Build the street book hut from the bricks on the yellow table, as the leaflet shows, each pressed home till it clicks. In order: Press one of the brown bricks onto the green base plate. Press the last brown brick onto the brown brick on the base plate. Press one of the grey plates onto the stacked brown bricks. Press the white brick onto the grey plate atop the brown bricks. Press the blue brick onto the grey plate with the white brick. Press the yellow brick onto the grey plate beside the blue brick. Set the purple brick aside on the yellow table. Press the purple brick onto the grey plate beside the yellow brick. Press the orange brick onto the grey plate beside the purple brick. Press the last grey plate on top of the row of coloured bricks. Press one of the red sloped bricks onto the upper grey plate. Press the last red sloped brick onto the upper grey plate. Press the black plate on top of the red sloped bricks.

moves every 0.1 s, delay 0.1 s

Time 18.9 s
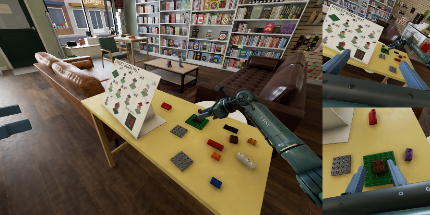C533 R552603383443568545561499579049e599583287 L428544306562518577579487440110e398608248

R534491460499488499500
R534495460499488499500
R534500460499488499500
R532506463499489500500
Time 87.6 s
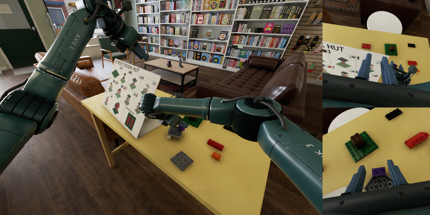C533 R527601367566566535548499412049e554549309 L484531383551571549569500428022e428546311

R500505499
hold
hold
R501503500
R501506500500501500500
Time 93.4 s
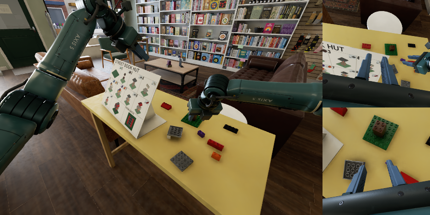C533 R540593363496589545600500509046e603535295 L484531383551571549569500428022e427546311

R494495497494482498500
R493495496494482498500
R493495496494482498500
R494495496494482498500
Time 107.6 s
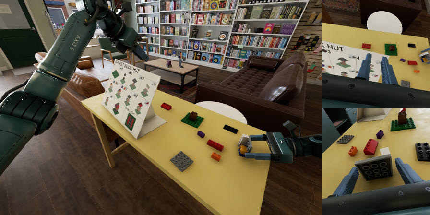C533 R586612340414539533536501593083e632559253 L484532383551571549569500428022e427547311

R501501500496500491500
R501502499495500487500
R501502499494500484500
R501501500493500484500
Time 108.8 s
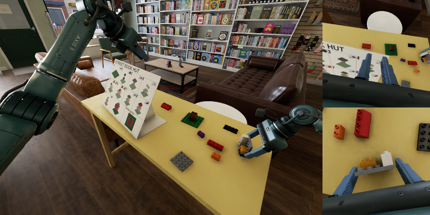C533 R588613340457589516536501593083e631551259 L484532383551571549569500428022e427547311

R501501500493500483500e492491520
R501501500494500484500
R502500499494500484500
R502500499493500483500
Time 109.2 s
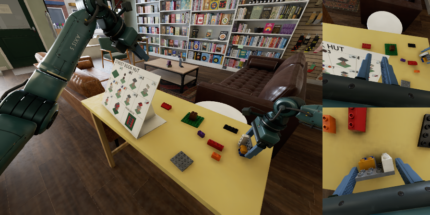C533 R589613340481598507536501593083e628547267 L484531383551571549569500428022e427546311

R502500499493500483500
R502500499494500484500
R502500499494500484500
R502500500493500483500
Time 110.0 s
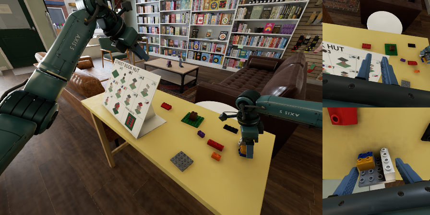C533 R591612339532594486537501593083e614544286 L484531383551571549569500428022e427546311

R501499499494500486500
R501500500496500489500
R501500500497500492500
R500500500498500495500
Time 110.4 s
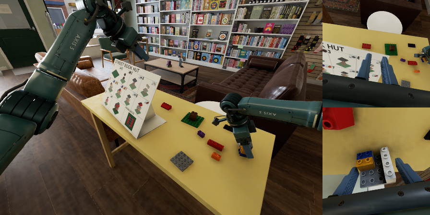C533 R591612339551584480536501593083e607544293 L484531383551571549569500428022e427546311

R500500500
hold
hold
hold
R500500500500500500495
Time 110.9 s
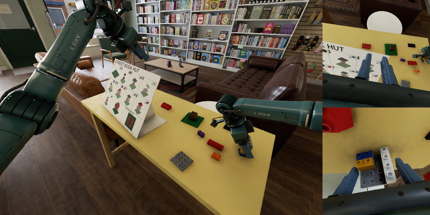C533 R591612339555581478537501593083e605544294 L484531383551571549569500428022e427546311

hold
hold
R500500500500500500495
hold
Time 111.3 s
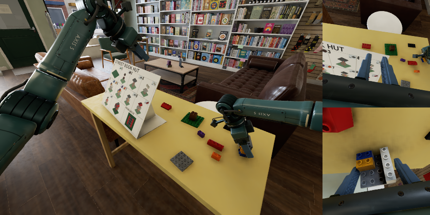C533 R591612339555581478537501593074e605544294 L484531383551571549569500428022e427546311

R500500500500500500495
hold
R500500500500500500495
hold
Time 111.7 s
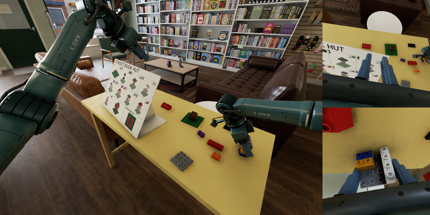C533 R591612339555581478537501593064e605544294 L484531383551571549569500428022e427546311

R500500500500500500495
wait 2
R500496500
R500489500e500488499
R498482502502501504500e503481496
R495478505504502510500e508483492
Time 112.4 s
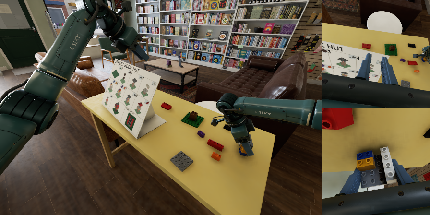C533 R591610339555581478537500593064e605542294 L484531383551571549569500428022e427546311

R492480508506503515500e512490489
R489485512507503517500e511495490
R488490515508503517500e509498492
R487493516508503517500
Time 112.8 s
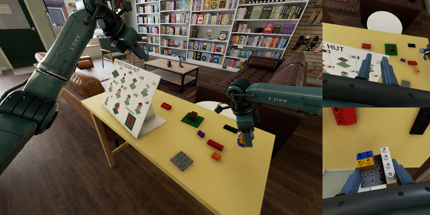C533 R588601343536592484540500592064e609537290 L484531383551571549569500428022e427546311

R486495517508503517500
R486497518508503517500
R486498519509503517500
R486499519509503517500
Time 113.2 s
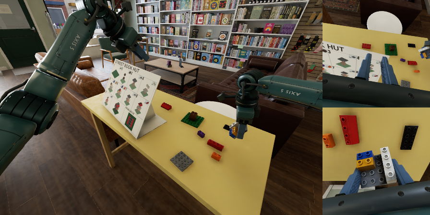C533 R582599350511599494544500590064e612538287 L484531383551571549569500428022e427546311

R486499519509503517500
R486499519509503516500
R486500519510503516500
R486500519510503516500
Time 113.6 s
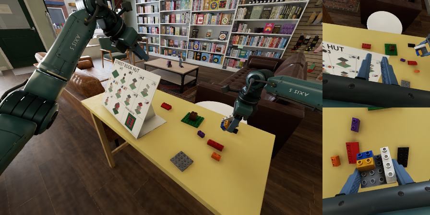C533 R576599359485599508548500588064e615542285 L484531383551571549569500428022e427546311

R487500519510503516500
R487500519510503516500
R487501519510503516500
R487501519510503516500
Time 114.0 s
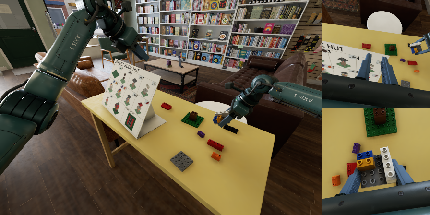C533 R569599367463590524552499585064e617547283 L484531383551571549569500428022e427546311

R488502519510503516500
R488503518511503516500
R489504516510503514500
R491507514509503512500
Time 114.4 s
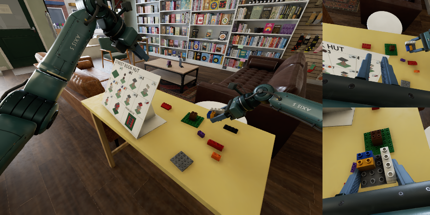C533 R564600376444573539556499583064e617555282 L484531383551571549569500428022e427546311

R493509511506502509500
R496510507503501505500
R498507503
R500504501501500500500
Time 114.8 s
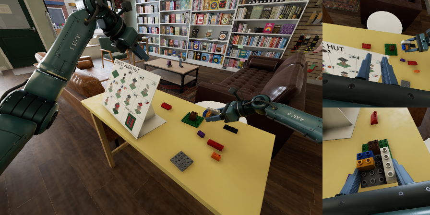C533 R561604380436561547559499581064e616561282 L484531383551571549569500428022e427546311

R500501500
hold
hold
R488500508
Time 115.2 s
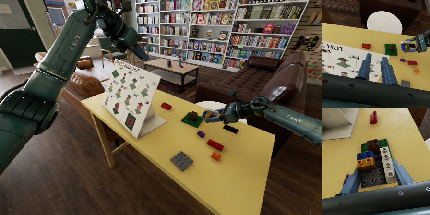C533 R560605381436560548559498581064e615562282 L484531383551571549569500428022e427546311

R475501518499500501500
R465502524
R465502524499500501500
R473502518
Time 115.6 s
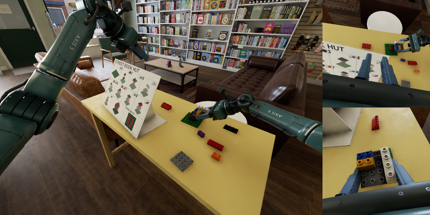C533 R549605389435560547558500581064e608563289 L484531383551571549569500428022e427546311

R485502511500500500500
R494503505
R499503501
R500504500
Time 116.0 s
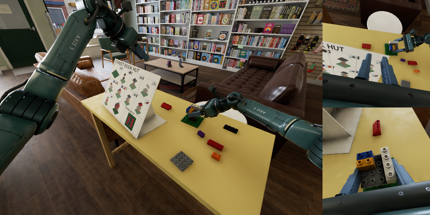C533 R543607393435560546559500581064e599564295 L484531383551571549569500428022e427546311

R500503500
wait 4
R500502500
hold
hold
R501506499499500500500
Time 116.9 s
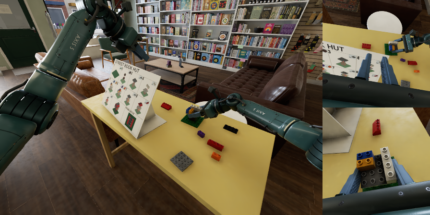C533 R543607393435560547558500581064e599565296 L484531383551571549569500428022e427546311

R501510499
R501513499498500499500
R501514499497500498500
R501513499
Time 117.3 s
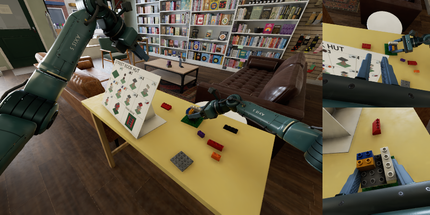C533 R543608393435560547559501581064e599565296 L484531383551571549569500428022e427546311

hold
hold
R501507499499500499500
R500502500500500500500
R500501500
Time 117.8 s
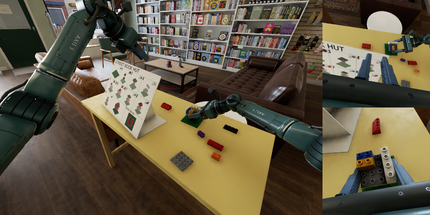C533 R543608393435560547559501581064e599565296 L484531383551571549569500428022e427546311

hold
hold
R500501500500500500521
hold
hold
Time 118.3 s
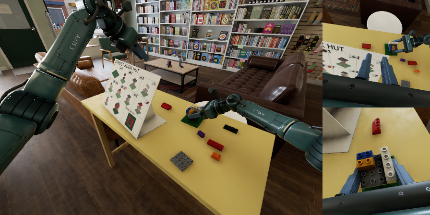C533 R543609393435560546559501581069e599565295 L484531383551571549569500428022e427546311

hold
R500498500
R500492500
R500483500
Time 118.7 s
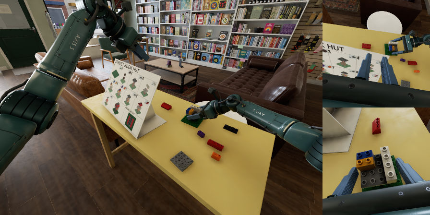C533 R543608393435560547559501581085e599565295 L484531383551571549569500428022e427546311

R500471500500502500500
R501464499500505500500
R503470497499510499500
R503484495499516499500
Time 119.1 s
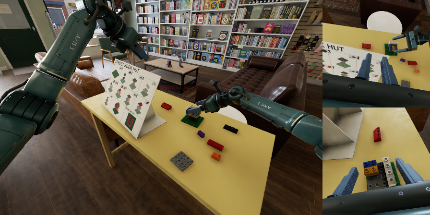C533 R543597393437560549562500579085e603559295 L484531383551571549569500428022e427546311

R503494493500519499500
R504499491500519500500
R504502490499518501500
R504504490499518500500
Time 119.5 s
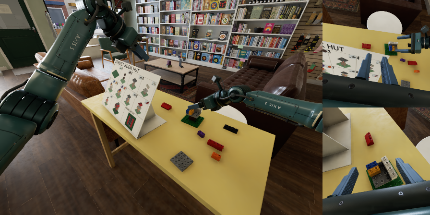C533 R545592390453560564580499560085e609549290 L484531383551571549569500428022e427546311

R504504490499519500500
R504503490499520500500
R504503490499520500500
R503503491500519500500
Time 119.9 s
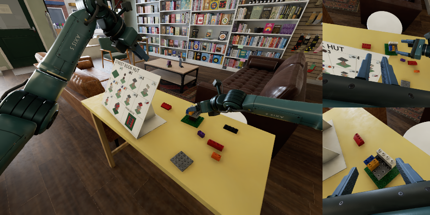C533 R546594385472561574593500536085e611546289 L484531383551571549569500428022e427546311

R502502491500519500500
R502502490499519500500
R502502489499519500500
R502503488499519500500
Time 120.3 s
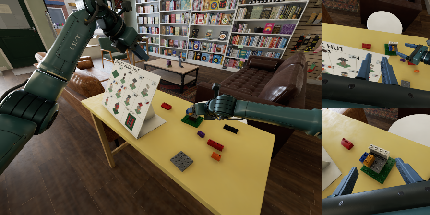C533 R547594381494561579600500507085e609549291 L484531383551571549569500428022e427546311

R502503489499519500500
R502503489498519500500
R501503489498518500500
R501503488498518500500
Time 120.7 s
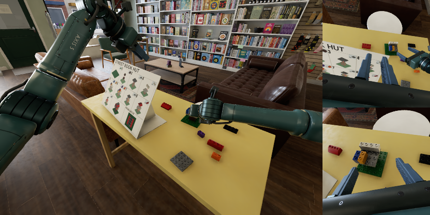C533 R548595376517562576598500478085e603551295 L484531383551571549569500428022e427546311

R501504488498519500500
R501504488498519500500e481499511
R502504489498519500500e481500510
R501504489498518501500e481503509
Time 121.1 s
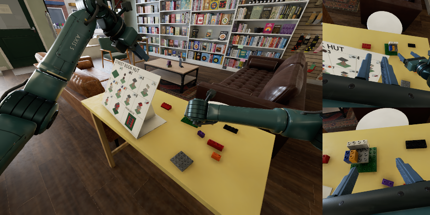C533 R549597370538564567587500451085e595552300 L484531383551571549569500428022e427546311

R500507489498518501500e480500509
R501507489498518501500e480492509
R501507491498516501500e481490508
R500508493499513500500e484492506
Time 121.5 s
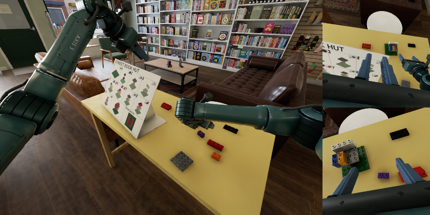C533 R549599365554566552570499429085e587551304 L484532383551571549569500428022e427546311

R500509495499509500500e489496504
R500509497499505500500e494502502
R500505499500502500500
R500501500
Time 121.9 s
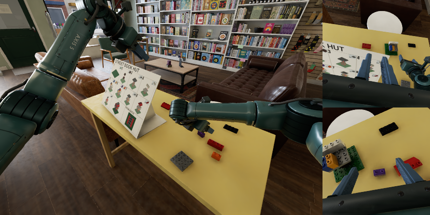C533 R549602363561567543559499419085e581549306 L484531383551571549569500428022e428546311

hold
hold
R500504500500500500465
R500509500500501500500
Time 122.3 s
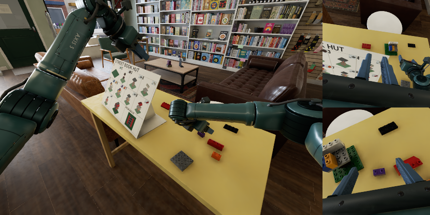C533 R549603363561567543558499419085e581549306 L484531383551571549569500428022e428546311

R501513500
R501515500500502501500
R501515500
R500514500
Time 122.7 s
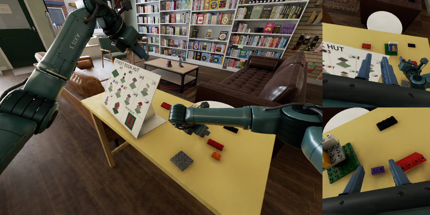C533 R550609363561567541557499418051e581552306 L484531383551571549569500428022e428546311

R500510500
R500506500
hold
hold
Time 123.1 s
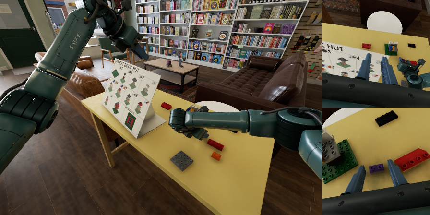C533 R550613363561567541557499418050e580554306 L484531383551571549569500428022e428546311

hold
hold
hold
R500499500
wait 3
R500500500500500500460
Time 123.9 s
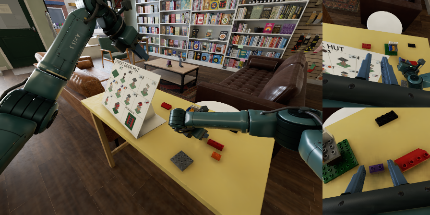C533 R550612363561567542557499418050e580554306 L484531383551571549569500428022e428546311

R500500500500500500460
R500500500500500500460
R500500500500500500464
hold
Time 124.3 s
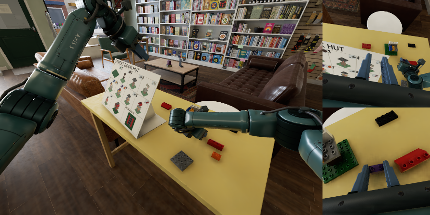C533 R550612363561567542557499418031e580554306 L484531383551571549569500428022e428546311

hold
R500496500
R499489500500499500500
R499485502500495500500
R499483504500489500500
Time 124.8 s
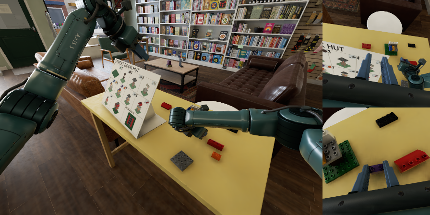C533 R549610363561567542557499418031e580553306 L484531383551571549569500428022e428546311

R499485505500485500500
R498487505500483500500
R498490506500482500500
R498490507500482500500
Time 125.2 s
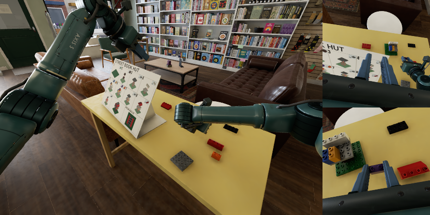C533 R549604365551568553573499432031e587548304 L484531383551571549569500428022e428546311

R498490508500482500500
R498490509500482500500
R498491508500482500500
R498492508500482501500e517492490
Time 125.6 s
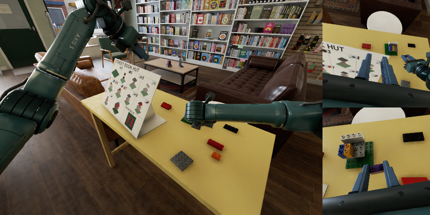C533 R548599368534568565589499455031e595545300 L484531383551571549569500428022e428546311

R497492509500482501500e516492490
R497492509500482500500e515495490
R498493509500482500500e514496490
R498493509500482500500
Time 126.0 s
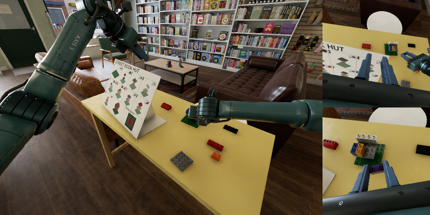C533 R547596372515568572598499481031e602543296 L484531383551571549569500428022e427546311

R498493509500483500500
R497494509500483500500
R497493509500482500500
R498494509500482500500
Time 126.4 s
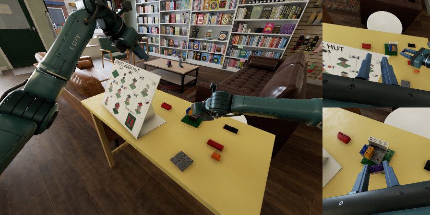C533 R546594376495569573600498508031e607541292 L484531383551571549569500428022e427546311

R498494509500482500500
R498495509500482500500e504494496
R498496509500482500500e501493498
R498497508500482500500
